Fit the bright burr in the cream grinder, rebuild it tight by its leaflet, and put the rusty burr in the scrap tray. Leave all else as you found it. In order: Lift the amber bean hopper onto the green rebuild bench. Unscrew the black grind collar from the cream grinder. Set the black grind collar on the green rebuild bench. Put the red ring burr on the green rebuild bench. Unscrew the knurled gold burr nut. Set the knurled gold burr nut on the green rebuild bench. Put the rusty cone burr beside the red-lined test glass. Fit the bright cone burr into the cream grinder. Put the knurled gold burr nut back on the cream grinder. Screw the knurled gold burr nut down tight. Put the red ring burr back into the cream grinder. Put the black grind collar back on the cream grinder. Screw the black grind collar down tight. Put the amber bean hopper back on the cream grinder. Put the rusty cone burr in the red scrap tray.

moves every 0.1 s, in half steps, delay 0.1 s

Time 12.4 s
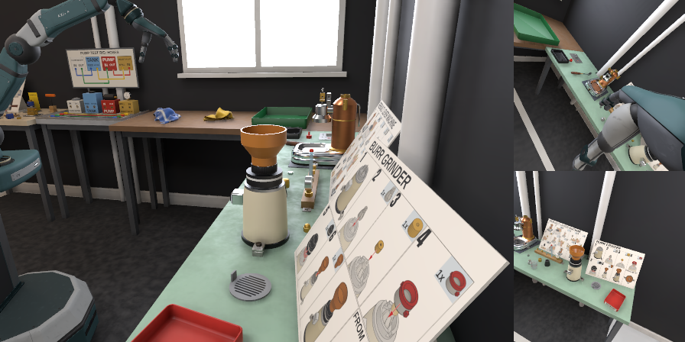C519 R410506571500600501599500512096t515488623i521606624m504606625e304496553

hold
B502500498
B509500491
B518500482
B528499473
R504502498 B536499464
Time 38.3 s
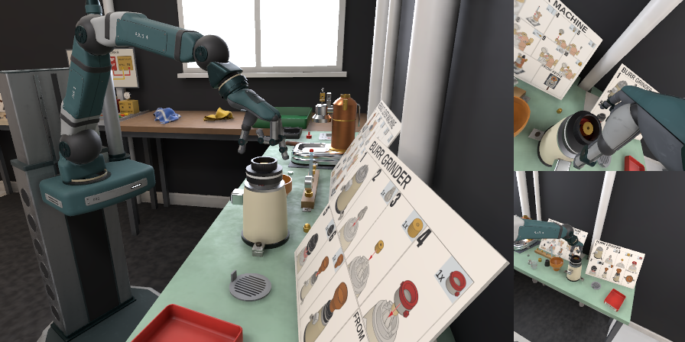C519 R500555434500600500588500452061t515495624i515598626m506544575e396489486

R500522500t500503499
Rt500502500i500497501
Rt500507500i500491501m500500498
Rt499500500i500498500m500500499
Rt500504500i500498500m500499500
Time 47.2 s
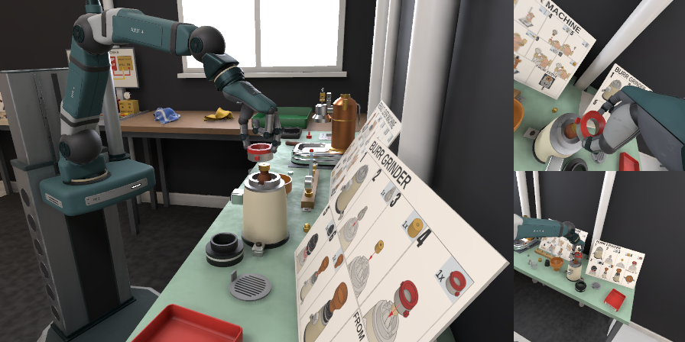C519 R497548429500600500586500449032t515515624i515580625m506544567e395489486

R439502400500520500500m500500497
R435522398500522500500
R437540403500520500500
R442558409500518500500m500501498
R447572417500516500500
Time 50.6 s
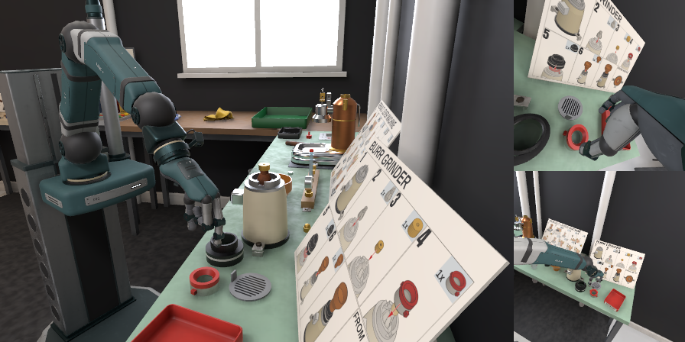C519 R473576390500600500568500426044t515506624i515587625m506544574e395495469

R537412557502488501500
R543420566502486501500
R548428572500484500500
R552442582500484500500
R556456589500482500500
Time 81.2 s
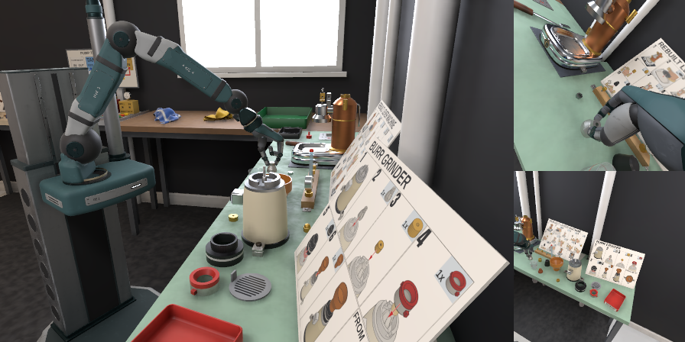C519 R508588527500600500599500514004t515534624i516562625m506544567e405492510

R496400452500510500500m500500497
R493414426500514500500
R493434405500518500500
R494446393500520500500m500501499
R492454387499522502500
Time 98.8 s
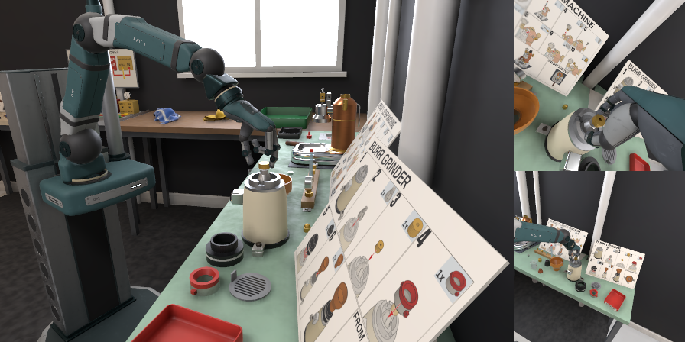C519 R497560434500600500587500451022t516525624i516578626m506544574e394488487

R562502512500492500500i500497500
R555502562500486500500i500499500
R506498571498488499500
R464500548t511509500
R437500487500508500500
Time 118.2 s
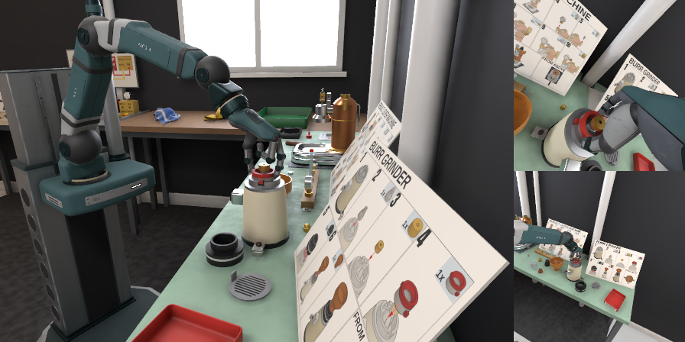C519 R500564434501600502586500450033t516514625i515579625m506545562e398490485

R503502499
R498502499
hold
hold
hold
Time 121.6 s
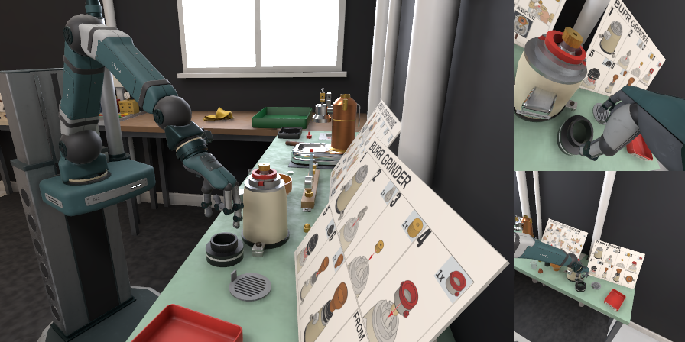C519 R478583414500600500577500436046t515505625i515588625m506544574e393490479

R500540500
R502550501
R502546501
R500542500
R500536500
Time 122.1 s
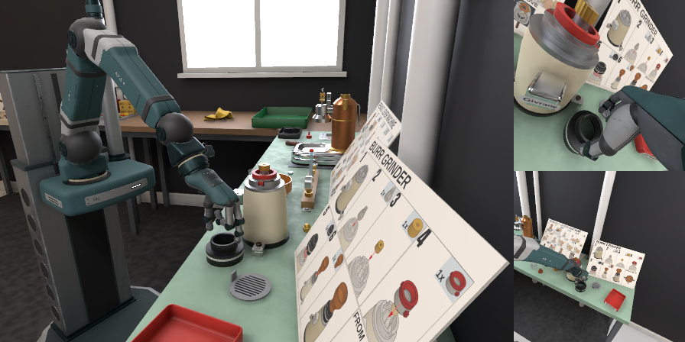C519 R478593414500600500577500436046t515505625i515588625m506544574e396492477

R500522500
R500508500
hold
hold
Rt500504500i500495500
hold
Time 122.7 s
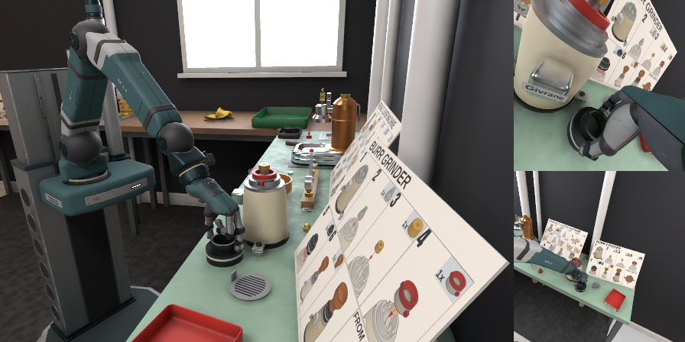C519 R478597414500600500577500436046t515505625i515588625m506544574e398494475

Ri500495500
Rt500503500i500495500
Rt500503500i500495500
Rt500503500i500495500
Rt500503500i501500500
Rt501504500i501495500m500500499
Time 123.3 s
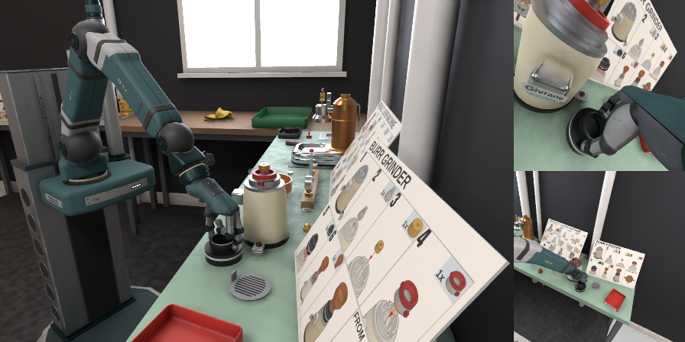C519 R478597414500600500577500436037t515510625i515580625m506544574e398494475

Rt501510499i501489499m500500497
Rt501515499i501483498
R500492500m500500497
R500476500t501517498i502483497m500500497
R500450500m500500497
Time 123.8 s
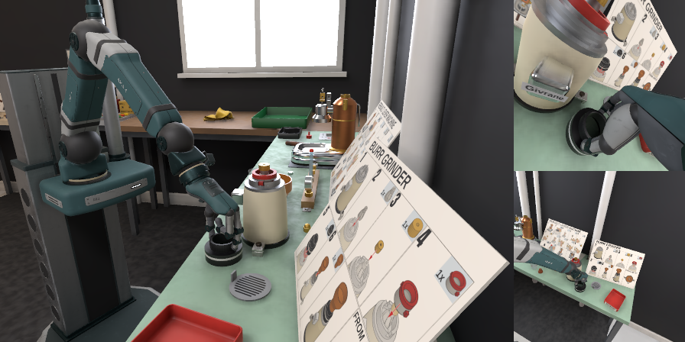C519 R478597414500600500577500436035t515512625i515578626m506544571e398493475

R500422500m500500497
R500400500m500500497
R500386500
R500382500m500500497
R502382501
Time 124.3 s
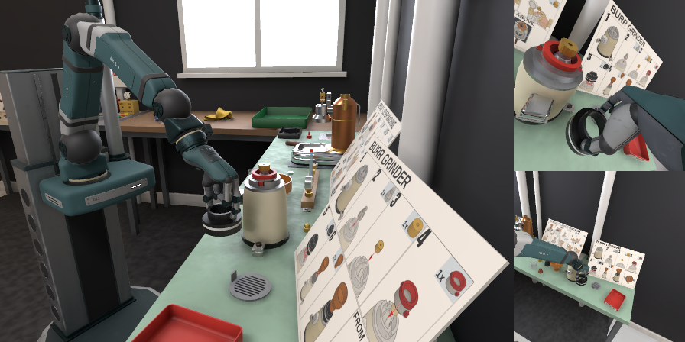C519 R478576414500600500577500436035t515512625i516578625m506544567e391489481

R509386508500498500500m500500497
R523390520500494500500
R542408537500490500500
R563438558500484500500
R578468570500480500500i501484497m500501499
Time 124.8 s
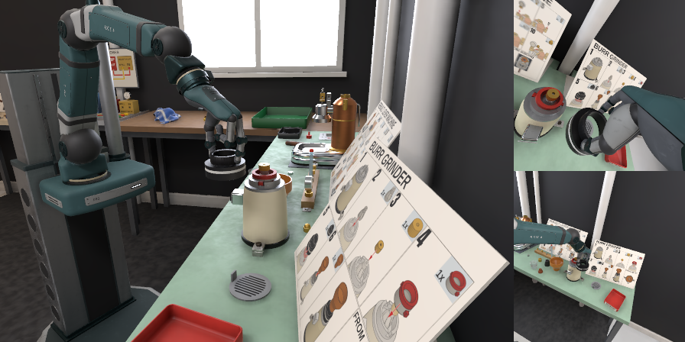C519 R482548417500600500580500439035t515512625i516578625m506544564e387486485

R582488575500480500500
R570508565500484500500
R545526544500490500500
R523528523
R510518511501498498500
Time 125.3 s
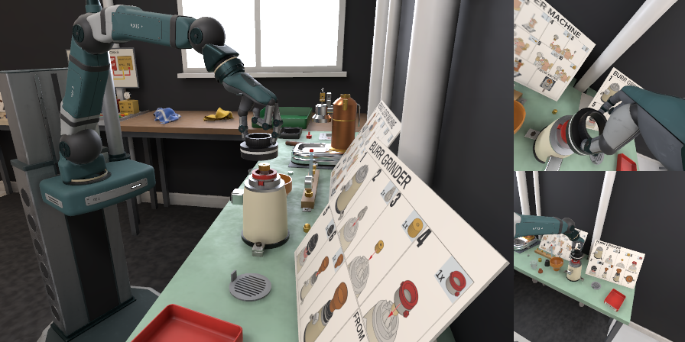C519 R499546433499600500588500452035t515512625i515578625m506545563e395489486

hold
hold
R500498500
R501508498500500500500
R502522497
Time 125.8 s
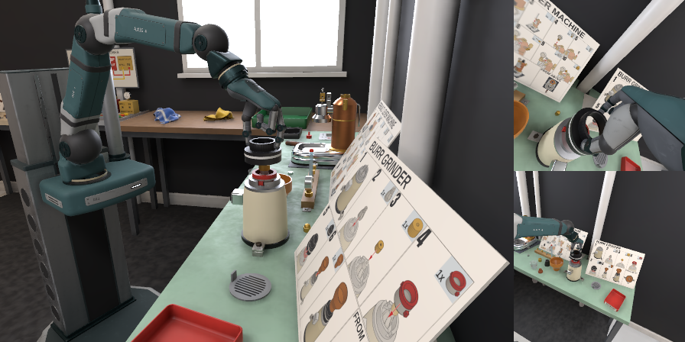C519 R501548434500600500588500453035t515512625i515578625m506545563e396489486

R502536497
R501542498
R500540500
R500532500
R500520500
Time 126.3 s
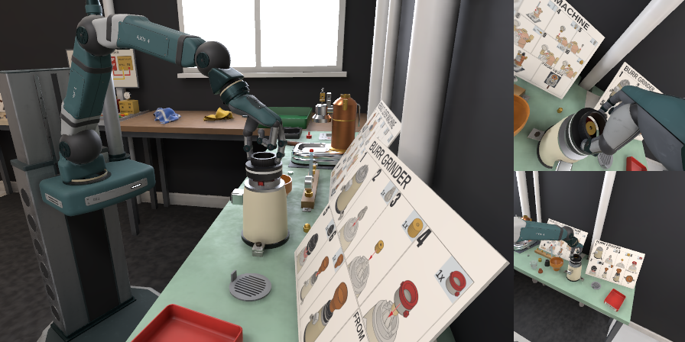C519 R501558434500600500588500453035t515512625i515578625m506545563e397490486

R500508500
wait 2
R498500499t501513499i501487499
Rt500504500i500496500
Rt500499500i500501500
Rt500496500i500503500
Rt500495500i500504500
Rt500493500i500508500m500499505
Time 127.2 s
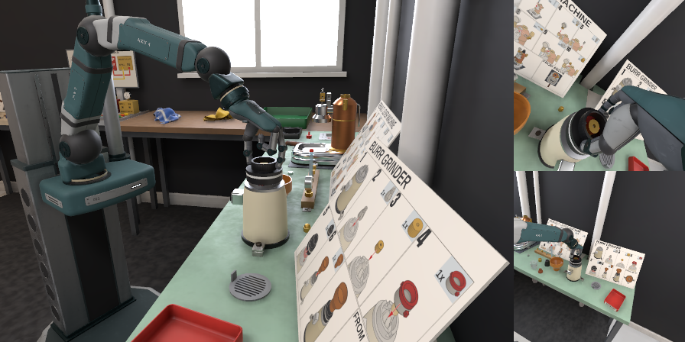C519 R501559434500600500588500453039t515509625i515581626m506545563e398490485

Rt500496500m500499506
Rt500499500i500504500m500500506
R500496500m500500506
R501474503499500497500m500500505
R501454506497498493500m500499504
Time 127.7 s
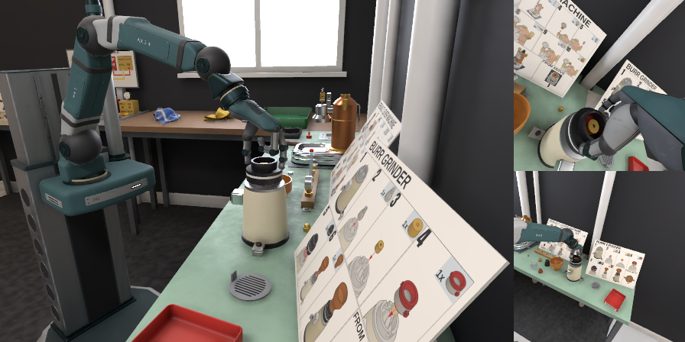C519 R501559433500600500588500452046t515505625i515588626m506544571e398490485

R503454521488496478500
R506468535480494461500m500500501
R504478541478494457500m500500501
R503482535482494462500
R503490521489496476500
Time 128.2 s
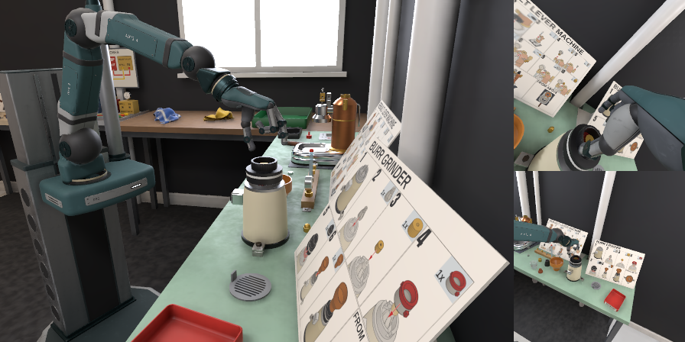C519 R503550440526596487586471458045t515506625i515588626m506544574e388485492

hold
hold
hold
hold
hold
Rt515509501i501509498m500500506
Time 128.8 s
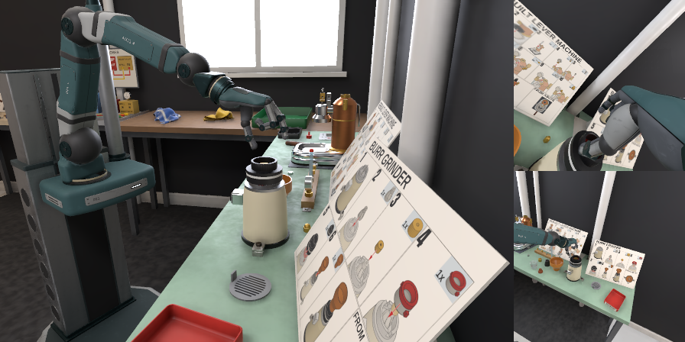C519 R504549441533593484584464460045t515506625i515588626m506543574e384484494

Rt543532494i504528492m499511531
Rt555556478i507541484m497553551
Rt539573460i508540479m498597530
Rt502572454i508527481m499599496
Rt486547467i505515487
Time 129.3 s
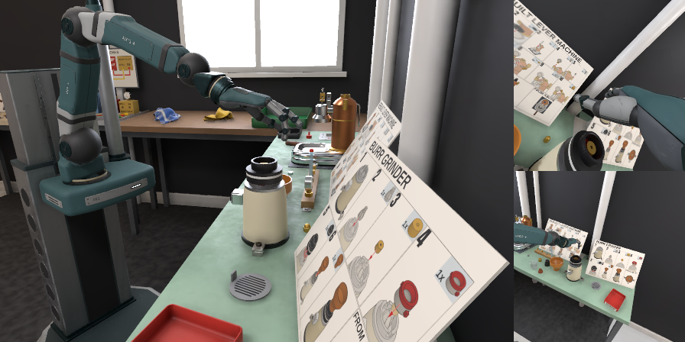C519 R504549441533593485584464460039t576568598i523632608m504613626e385484494

Rt482523485i502505496m501513491
Rt493503500i497490509m500494505
Rt496487509i491460526m500456520
Rt489472514i491429526m500414501
Rt478459509i495422514m502408466
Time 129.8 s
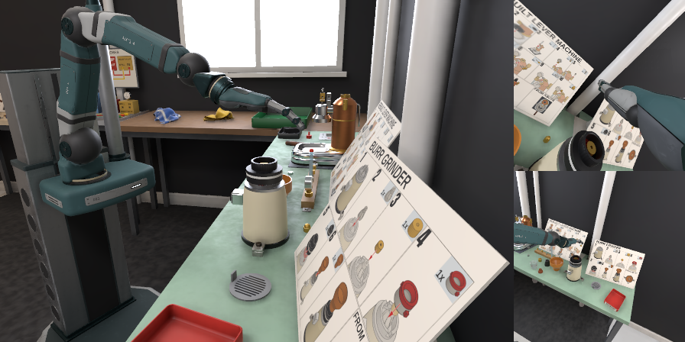C519 R504549441533593485584464460010t557596582i520619618m504623622e385484494

Rt468456497i499447502m503439453
Rt476468493i501475497m502480466
Rt486482494i500492498m501496489
Rt494495497i500496499m500499494
R500504500t498498499m500500495
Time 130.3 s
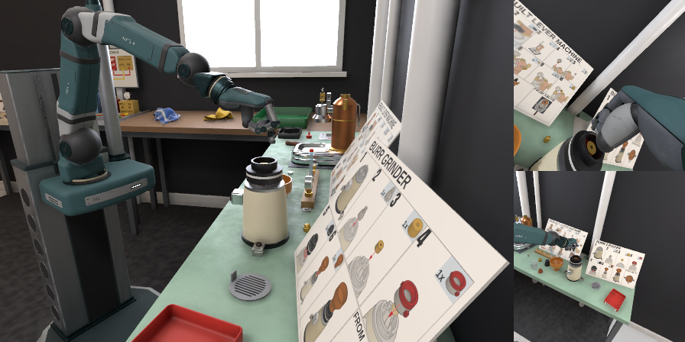C519 R504549441533593485584464460000t524547582i517552626m506544579e384484494

R502522501t498498499
R502542504i500497499
R502550504
R501544503t499499500
R498536499
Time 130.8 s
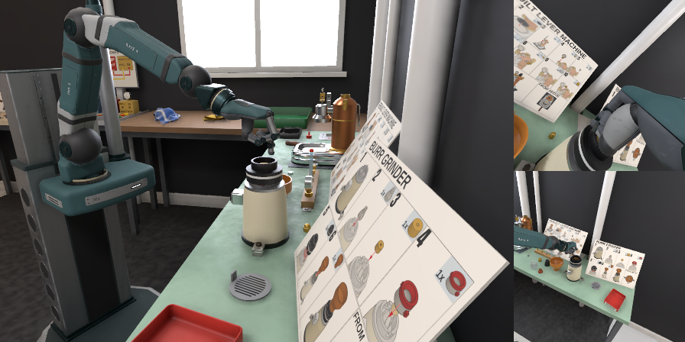C519 R504557442533593485584464460000t522545581i517548625m506544575e387485493

R502530494
R517516478500502500500
R529508459500504500500
R524510442500508500500i500501500
R502510435499510502500
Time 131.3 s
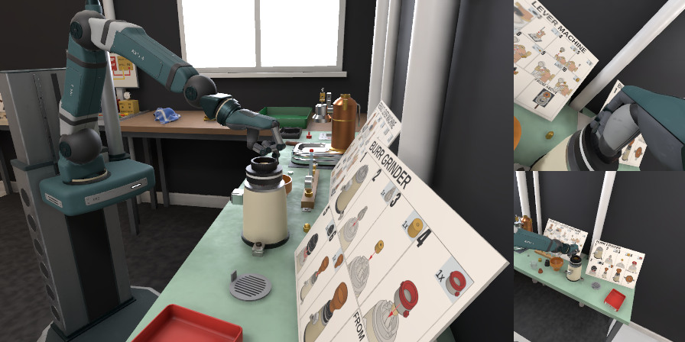C519 R508561437533593484583463459000t522544581i517546624m506544575e392487490

R477508440499510502500
R456508450499510502500i500497499
R442508472502510501500i500497499
R435508493502508501500
R439508520i501495499
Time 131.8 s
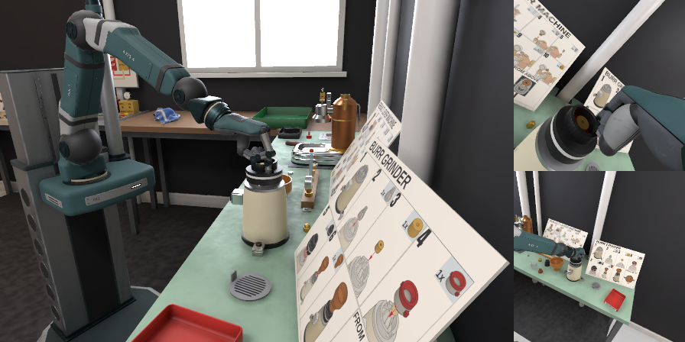C519 R500561426531593481579463451000t522545580i516552626m506544575e391487487

R449508541499498502500t499500500i501493498
R472506558501492503500
R498506565501488503500i501492497
R526508562501488503500i501495498
R545508551501488503500
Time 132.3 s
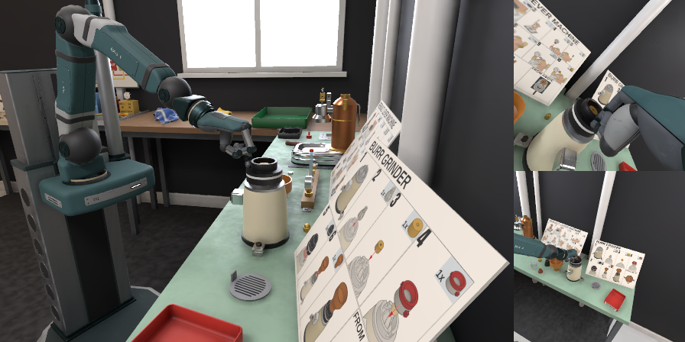C519 R492561437532593482581463455000t521544581i517546624m506544575e381483494

R558510528502490501500i501496499
R565510507502494501500
R563510481
R550510461501502503500i499502501
R527510444500506500500
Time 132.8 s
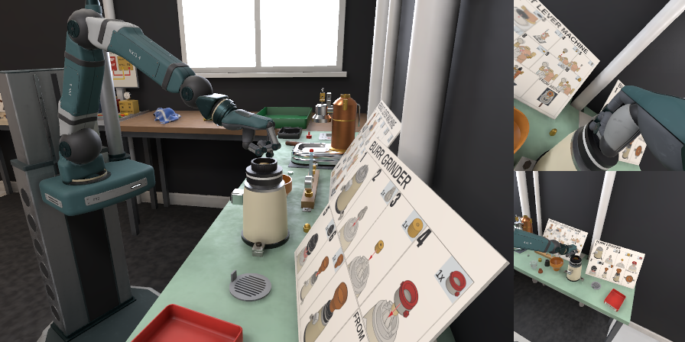C519 R506561439533593484584464459000t521544580i519541622m506544575e389486491

R505510434500510500500i499504501
R475510436500512500500i499503501
R454508450500512500500i500502500
R438508474500510500500
R435506498i500498499
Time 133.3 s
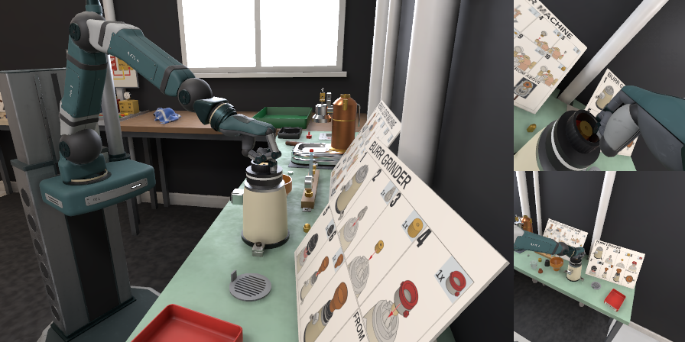C519 R503561426532593481580463452000t521545580i517551625m506544575e393488487

R440508523i500498499
R452506545501498503500
R473506559501492503500
R496506564501490503500
R523506560501488503500
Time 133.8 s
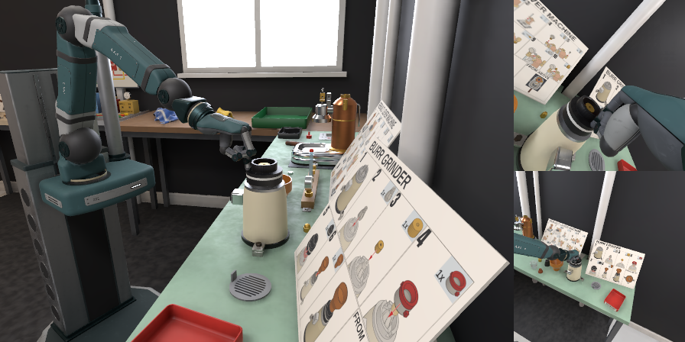C519 R491562434532593482580463453000t521544580i517547624m506544575e382484493

R544508550501488503500i500501500
R558508528500490500500
R565508507500494500500
R563508481i499505502
R552508457502502501500
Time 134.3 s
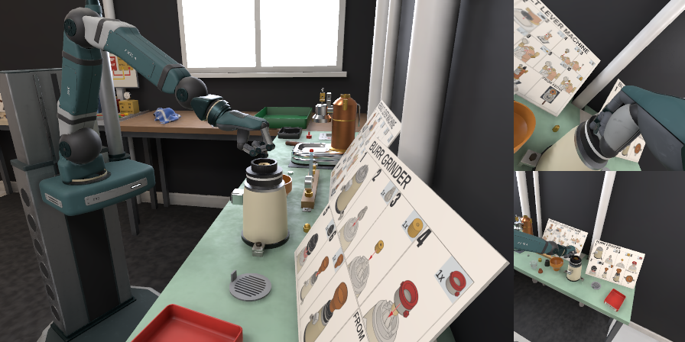C519 R503562441533593484584463460000t521544580i518544623m506544575e387485492

R528508442502508501500
R505508434500510500500i499504501
R477508440500510500500
R455508452500510500500
R441506473500510500500
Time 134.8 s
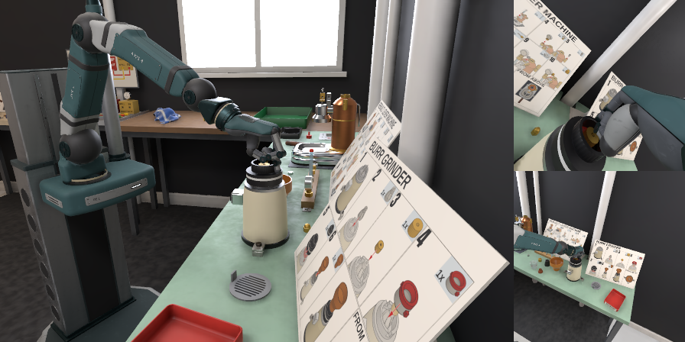C519 R506562428532593482581464454000t521544580i517550625m506544575e394488487

R435506498
R440508523
R450506544501498503500i500498499
R472506558501492503500
R496506564499490502500
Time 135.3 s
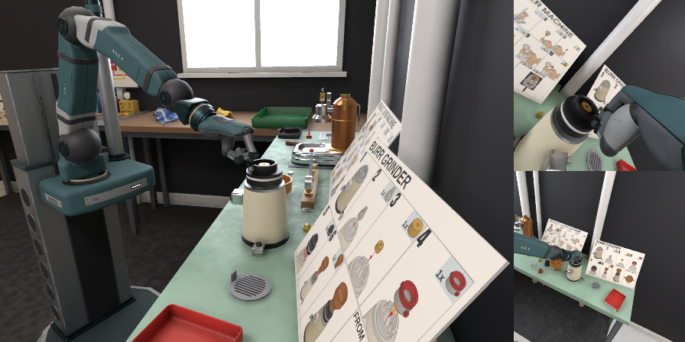C519 R492562431531593481580463452000t521544580i517549625m506544575e384484491

R523506560502488501500i499500500
R541508553502488501500i499500500
R546508535502490501500i499502501
R546508518501492503500
R544508502
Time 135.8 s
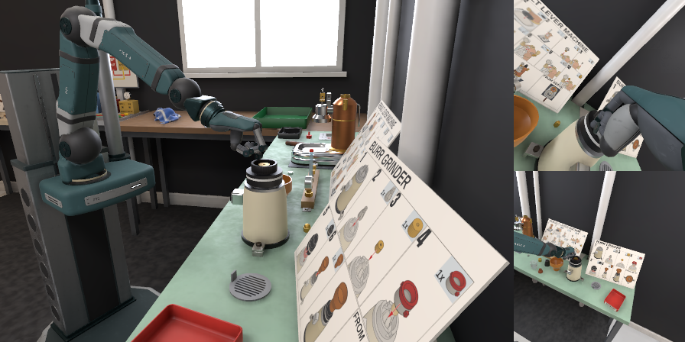C519 R498562442533593484584463459000t521544580i517547624m506544575e384484494

R543508492
R540508483500500500500
R534508477500502500500i499500500
R525508469500504500500i500501500
R517508463500506500500
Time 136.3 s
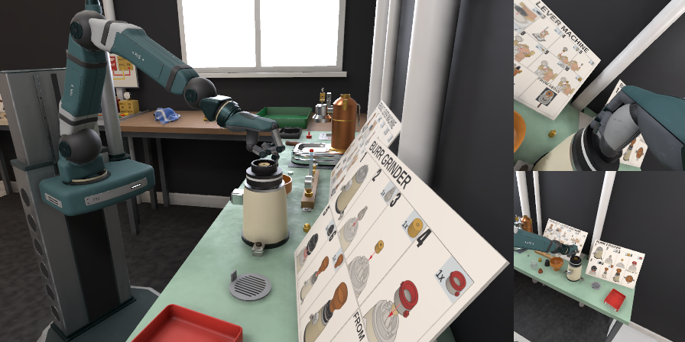C519 R507562439533593484584464460000t521544580i518546624m506544575e392487490

R507510459500506500500
R499510458500506500500i499504501
R489510459502508501500i499505502
R480508461501508503500i499506502
R471508467499506502500i499505502
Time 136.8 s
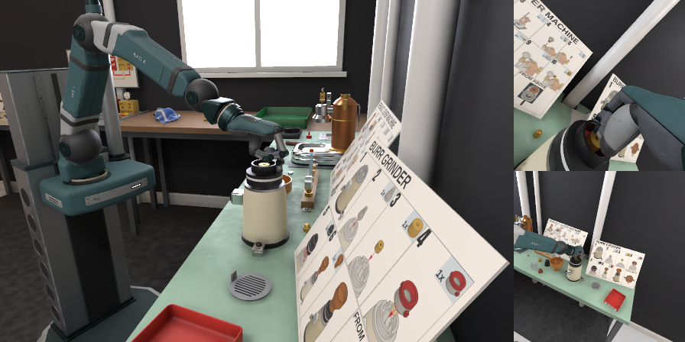C519 R508562429532593483581464455000t521544580i517550625m506544575e395489487

R468500472499506502500i499502500
R476478482
R489454495504502505500i500497499
R496450517511498519500i500498500
R497462534521494538500i500499500
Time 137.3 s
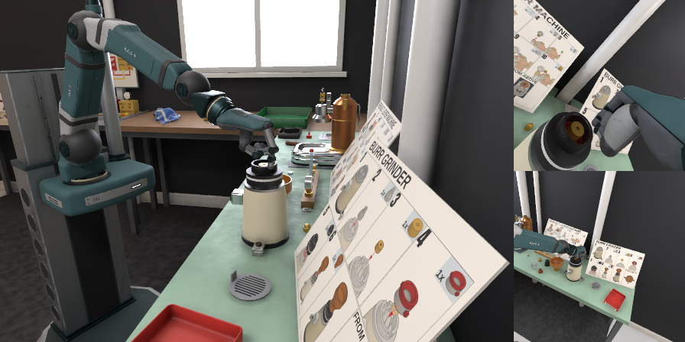C519 R502557425529594483581467452000t521544580i517552625m506544575e391487487

R498476539524494544500i501496499
R499482538522494539500
R498490525515496524500i500499500
hold
hold
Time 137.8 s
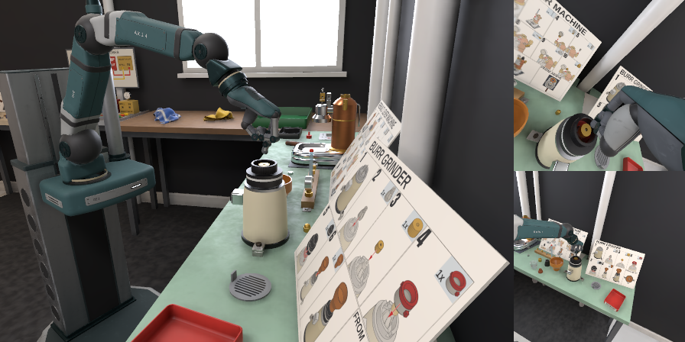C519 R501552434500600500588500453000t521544580i517548624m506544574e396489486

R502500501500500500500
Ri500501500
Rt499499510i499513503m500501504
Rt497486532i498541503m499512524
Rt496458541i501566492m498546540
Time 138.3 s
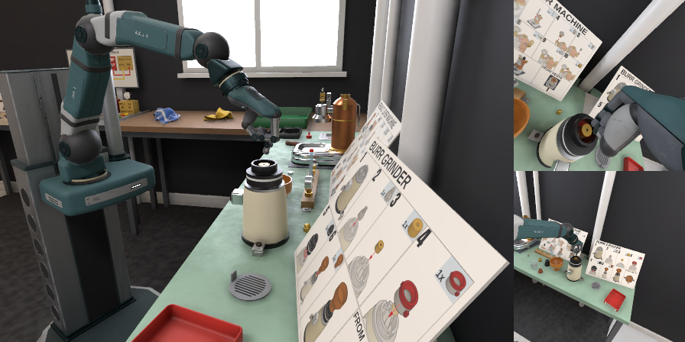C519 R501552434500600500588500453000t520544585i517555626m506544577e396489486

Rt496430523i505567480m498577530
Rt496432498i504541482m499575509
Rt498458487i504521486
Rt499482488m500518493
Rt500491493
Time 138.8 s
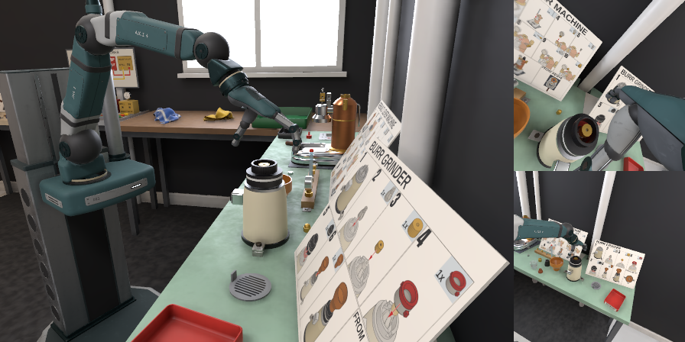C519 R501552434500600500588500453096t514470612i520627609m504628609e396489486

Rt501496496
R499502502499498502500t501502502i500494505m500495505
R499508502491486503500t500512510i500488510m500488510
R499514504481474507500t500512509
R499518504476464508500t500511507i500488509m500488509
